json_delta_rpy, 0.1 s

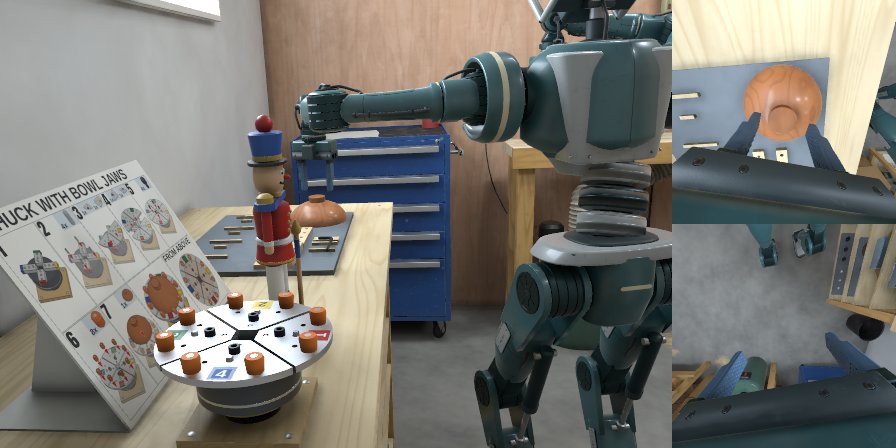R 402 -108 283, 0 0 -100, 0 100 0, 110. L 404 541 105, -1 0 -100, -53 -85 0, 64. Base. Camera -1087 682 403, 96 -12 -26, -14 -99 -6

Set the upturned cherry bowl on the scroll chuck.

{"left": {"position": {"x": -0.4, "y": 0.6, "z": -0.4}}}
